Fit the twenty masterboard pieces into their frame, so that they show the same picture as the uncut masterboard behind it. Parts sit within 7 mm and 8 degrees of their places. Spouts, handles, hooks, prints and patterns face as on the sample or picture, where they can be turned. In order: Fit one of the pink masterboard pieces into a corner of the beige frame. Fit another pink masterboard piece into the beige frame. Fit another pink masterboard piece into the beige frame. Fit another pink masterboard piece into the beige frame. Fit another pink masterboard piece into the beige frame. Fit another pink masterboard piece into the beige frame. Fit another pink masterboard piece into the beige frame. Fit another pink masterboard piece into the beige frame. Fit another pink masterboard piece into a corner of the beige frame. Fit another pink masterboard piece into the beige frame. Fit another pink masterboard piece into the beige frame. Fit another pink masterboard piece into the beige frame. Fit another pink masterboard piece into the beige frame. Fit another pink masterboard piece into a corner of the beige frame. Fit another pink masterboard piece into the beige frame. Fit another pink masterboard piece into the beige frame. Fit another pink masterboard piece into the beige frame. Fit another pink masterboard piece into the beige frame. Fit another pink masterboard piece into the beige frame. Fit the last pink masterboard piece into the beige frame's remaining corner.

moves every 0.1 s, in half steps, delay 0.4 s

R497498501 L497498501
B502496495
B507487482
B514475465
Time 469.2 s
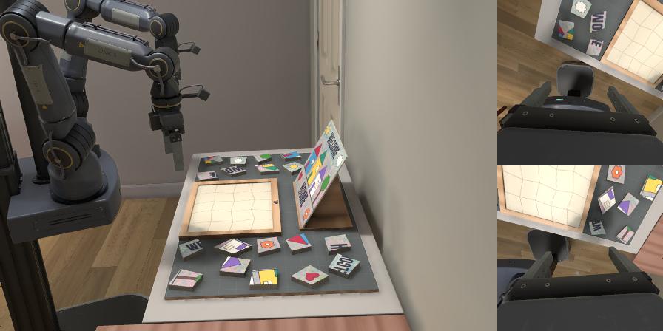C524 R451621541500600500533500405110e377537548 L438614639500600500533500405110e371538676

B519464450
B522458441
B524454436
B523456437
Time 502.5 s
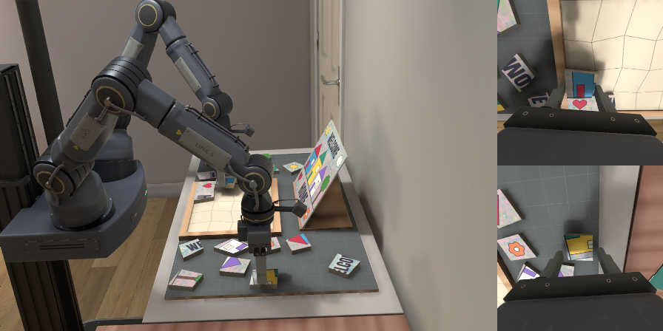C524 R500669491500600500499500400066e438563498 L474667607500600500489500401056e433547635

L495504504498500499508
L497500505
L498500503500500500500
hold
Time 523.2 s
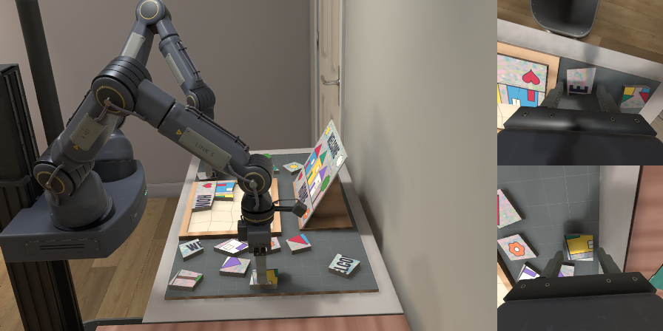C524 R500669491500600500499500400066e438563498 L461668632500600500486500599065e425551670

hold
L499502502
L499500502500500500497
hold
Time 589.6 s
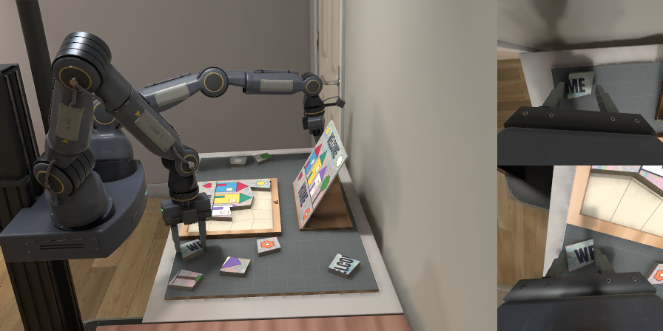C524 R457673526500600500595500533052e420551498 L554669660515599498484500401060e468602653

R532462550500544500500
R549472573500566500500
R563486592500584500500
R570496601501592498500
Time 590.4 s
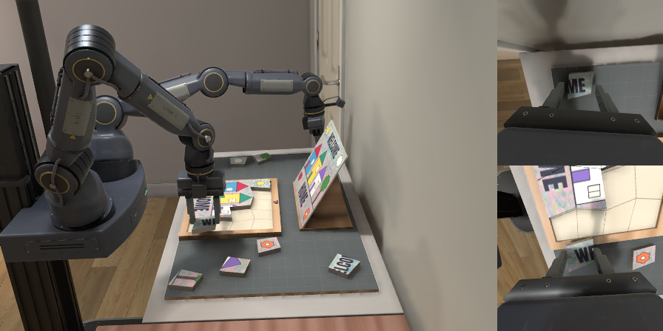C524 R466663538500600500600500493052e425549506 L554668660515599498484500401060e468602653

R571502603501596498500
R570508601501594498500
R560510586501582498500
R545510564501562498500
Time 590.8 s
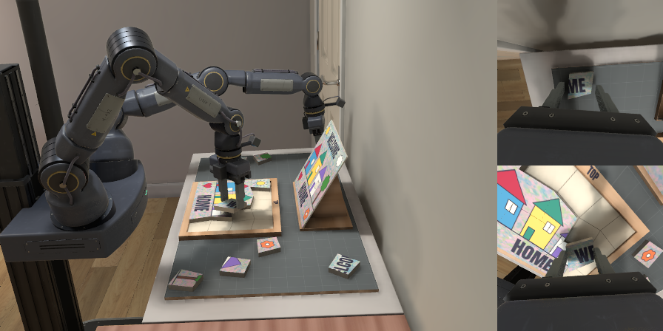C524 R485663565500600499562500421052e440554525 L554668660515599498484500401060e468601653

R527508538501538498500
R513506518501520498500
R504502505501508498500
hold
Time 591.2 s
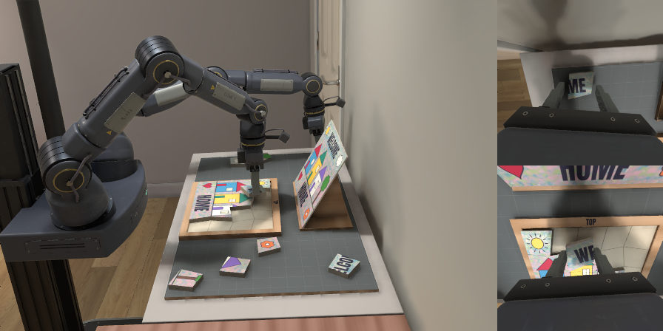C524 R500664586499600499498499400052e449562545 L554668661515599498484500401060e468601653

hold
hold
hold
hold
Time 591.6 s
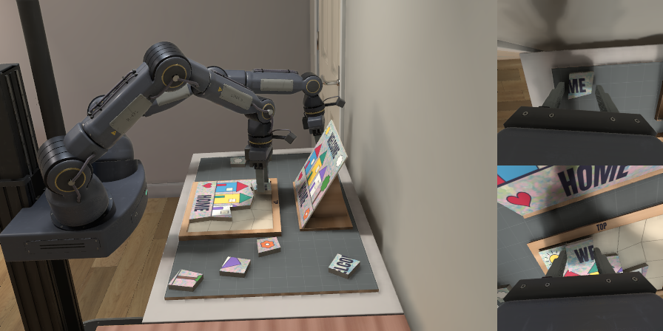C524 R504666592500600499479499402052e451566551 L554668661515599498484500401060e468601653

hold
R497500496
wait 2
R498498499
hold
R498502499
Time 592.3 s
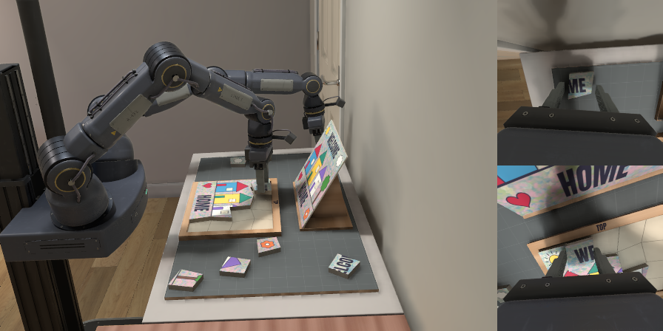C524 R504666592500600499479500402052e451566551 L554668661515599498484500401060e468601653

R497506501502500501500
R497508501
R497506501
R495504502
R494502503
R494502503
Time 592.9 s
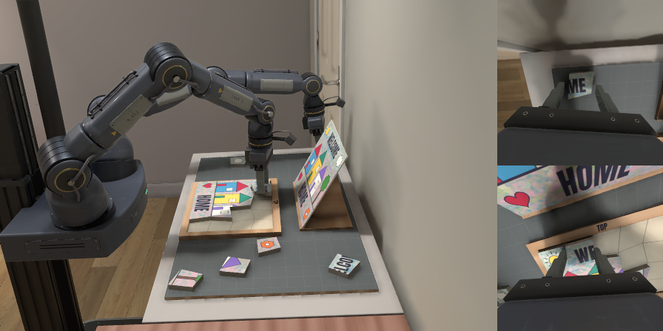C524 R504667592500600500479500402052e451566551 L554668661515599498484500401060e468601653

hold
R498502499
R498504499
R498504499
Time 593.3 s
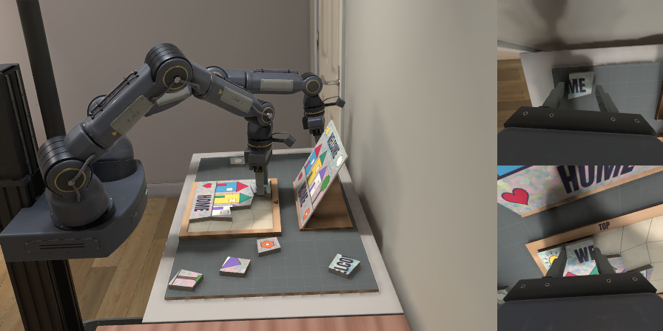C524 R503668593500600500479500402052e452567551 L554668661515599498484500401060e468601653

R498502499500500500508
hold
hold
hold
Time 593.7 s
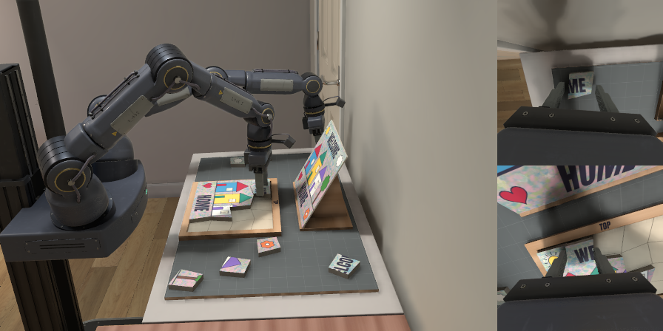C524 R503669593500600500479500402052e452567551 L554668660515599498484500401060e468601653

hold
hold
hold
hold
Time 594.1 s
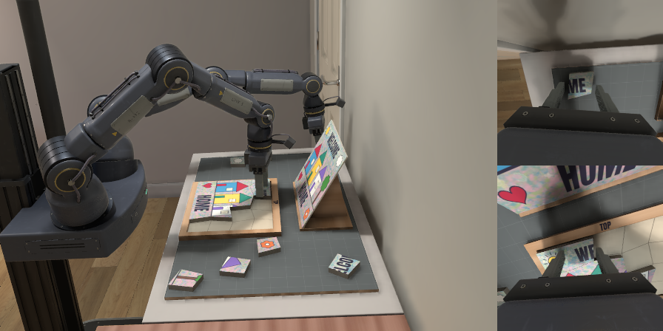C524 R503670593500600500479500402060e452567552 L554668661515599498484500401060e468601653

R498492499
R498482495500500500505
R498474478500496500500
R499472456500492500500
R501476423500486500500
R503484396500480500500
R504492381500476500500
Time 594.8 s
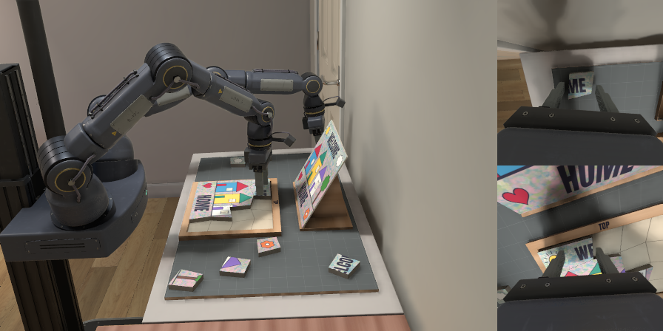C524 R503667592500600500479500402060e452567551 L554668661515599498484500401060e468601653

R503498378500476500500
R505500372500476500500
R505500372500476500500
R504506377500476500500
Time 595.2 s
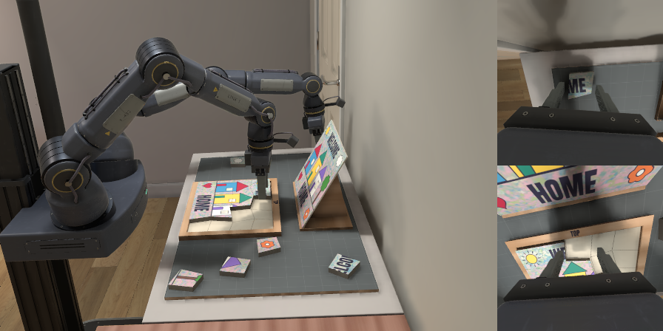C524 R504663574500600500492500400065e449562540 L554668660515599498484500401060e468601653

R502512380500476500500
R502516401500480500500e495516443
R502516421498484499500
R500514450498490499500
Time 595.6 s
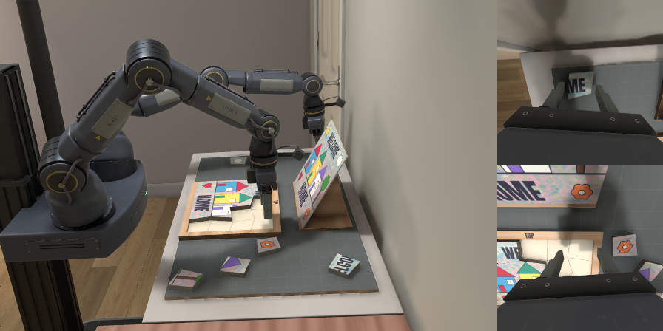C524 R505664547500600500510500401065e446560523 L554668660515599498484500401060e468601653

R499510477
R498506492500498500500
hold
hold
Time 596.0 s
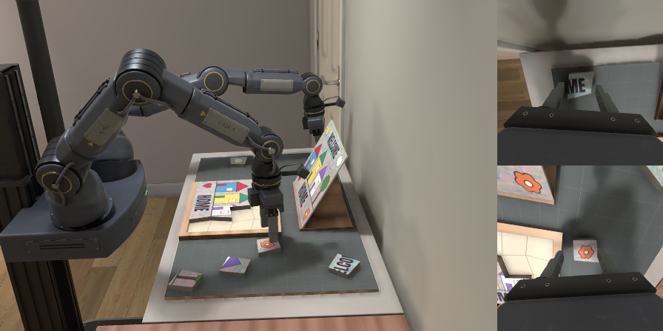C524 R506667526500600500524500403065e444562511 L554668660515599498484500401060e468601653

hold
hold
hold
R498498503
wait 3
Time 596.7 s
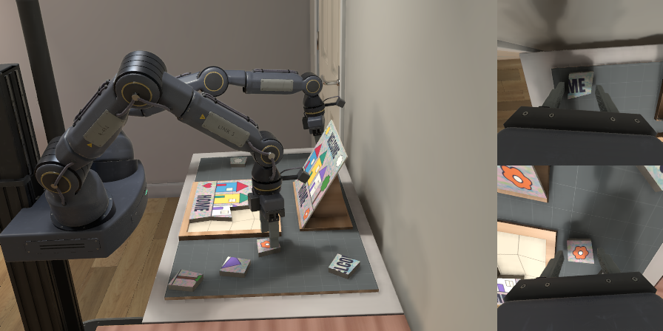C524 R506668524500600500525500403065e444563509 L554668660515599498484500401060e468601653

R498506499
R498512499
R498516499
R498516499
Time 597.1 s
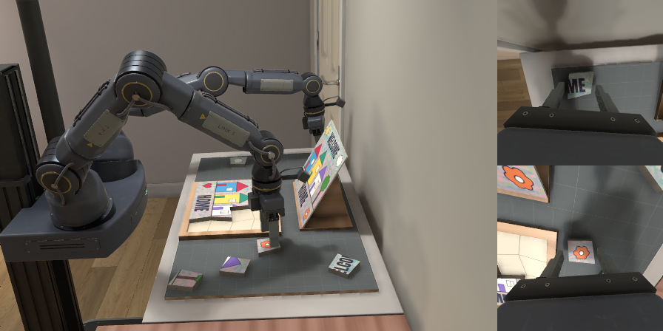C524 R506668525500600500525500403065e444563509 L554668660515599498484500401060e468601653

R498512499
R498506499
hold
hold
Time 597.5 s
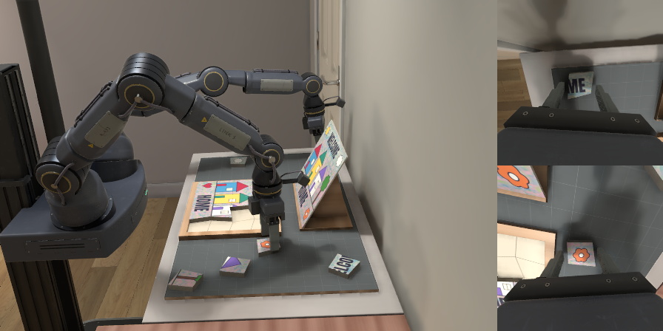C524 R506671525500600500525500403065e445564509 L554668660515599498484500401060e468601653

R498498499500502500497
hold
hold
hold
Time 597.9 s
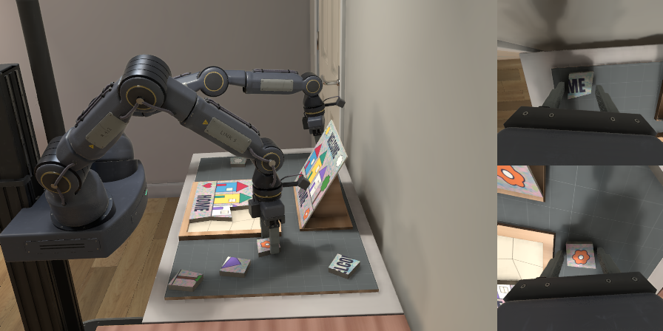C524 R506673525500600500525500403065e446565509 L554668660515599498484500401060e468601653

hold
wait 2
R497498501500500500497
hold
R497498501500500500497
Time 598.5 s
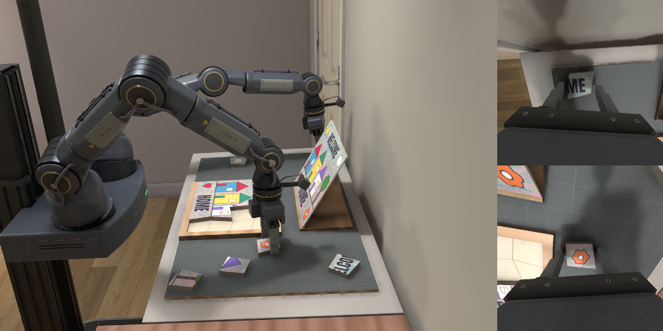C524 R506673524500600500525500403065e446565509 L554668660515599498484500401060e468601653

hold
R498498499500498500497
hold
R500500500499500497497
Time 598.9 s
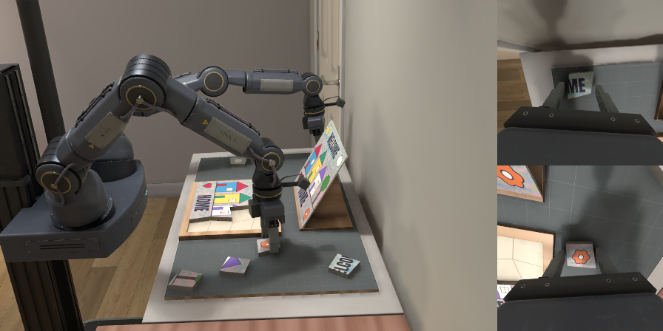C524 R506673525499600500525500403057e446565509 L554668660515599498484500401060e468601653

hold
R497498501500500500500
hold
hold
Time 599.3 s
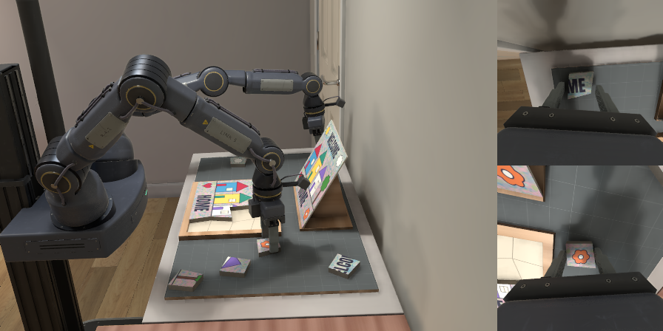C524 R506673524500600500525500403054e446565509 L554668660515599498484500401060e468601653

R498490499
R497478501
R494466503500492500500
R488460505500480500500
R477462512500460500500
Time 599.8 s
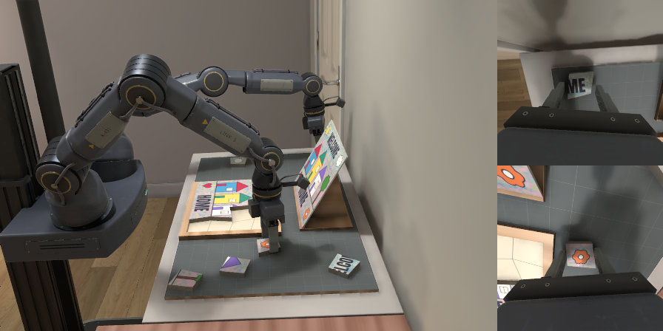C524 R506673525500600500525500403054e446565509 L554668660515599498484500401060e468601653

R464472519500440500500
R455484523500422500500
R452494524500414500500
R450498525500412500500
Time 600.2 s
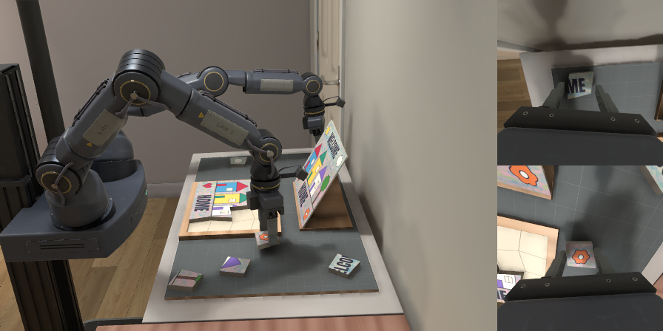C524 R505666525500600500532500405054e443561509 L554668660515599498484500401060e468601653

R449498526500410500500
R450498525500412500500
R450500525500410500500
R450500525502410501500
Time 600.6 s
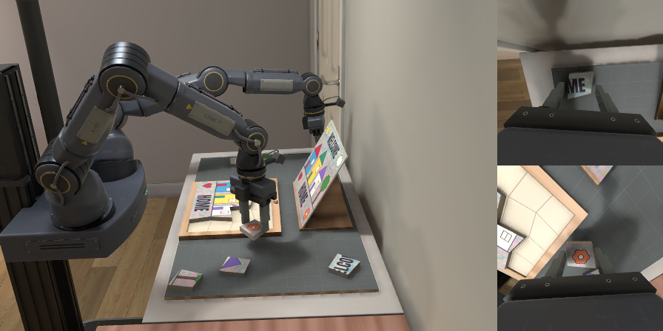C524 R496663530500600500577500436054e437557506 L554668660515599498484500401060e468601653

R449498526502410501500e487502482
R449498526500410500500e488502484
R449500526500410500500e491500488
R451498526500412500500e492500489
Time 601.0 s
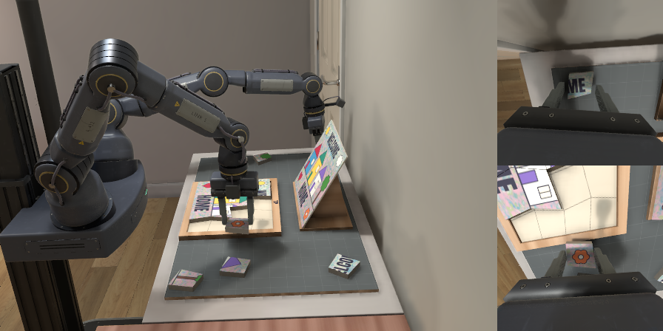C524 R485663536500600500600500498054e432555503 L554668660515599498484500401060e468601653

R451498526500412500500
R450502525500412500500
R451506526500414500500
R459510521500428500500
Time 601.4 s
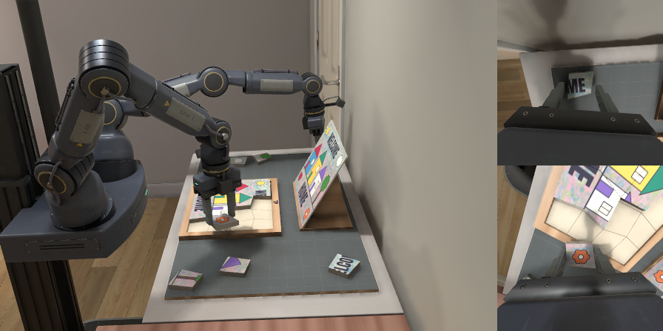C524 R474663541500600500578500563054e429555500 L554668660514599498484500401060e468601653

R468512517502444501500
R479510509502466501500
R488506505500482500500
hold
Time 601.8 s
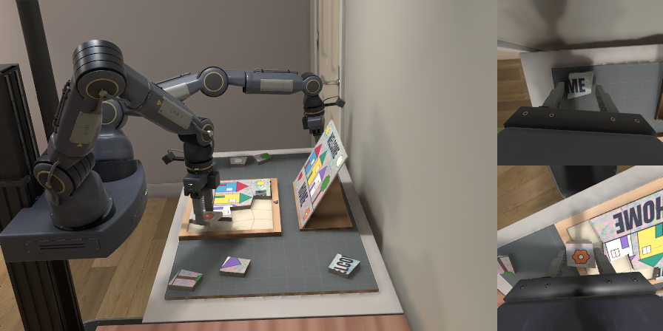C524 R464663547500600500522500597054e428555498 L554668660515599498484500401060e468601653

R497500501
hold
hold
R499504502
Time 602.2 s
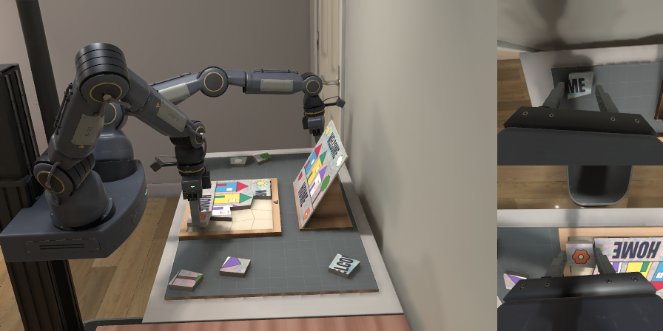C524 R459666549500600500493500600054e429556498 L554668660515599498484500401060e468601653

R498508503
R498510503
R499510502
R499506502
R498502503
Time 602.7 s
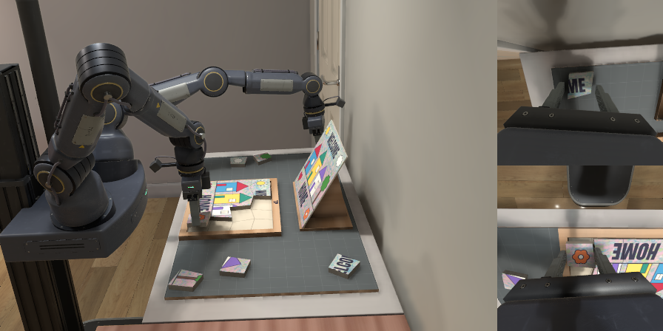C524 R459666550500600500492500600054e430556498 L554668660515599498484500401060e468601653

R496500503
R496502500
R497504501
R497504501
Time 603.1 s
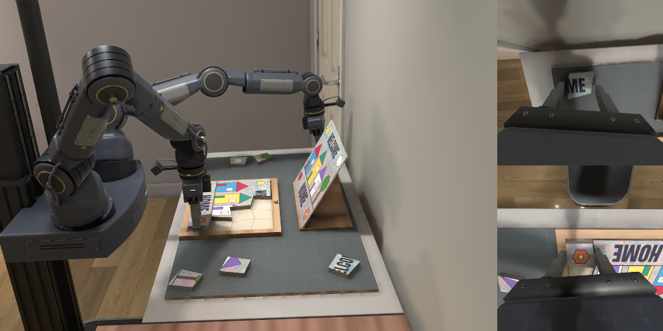C524 R459668550500600500492500600054e432558498 L554668660515599498484500401060e468601653

R498502499
R497502498500500500508
hold
hold
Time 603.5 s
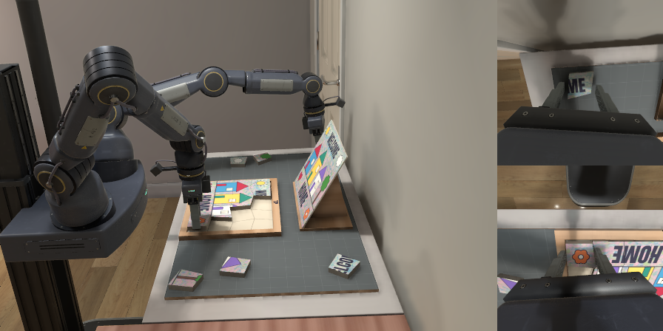C524 R459669551500600500492500600054e433558499 L554668660515599498484500401060e468601653

hold
hold
hold
hold
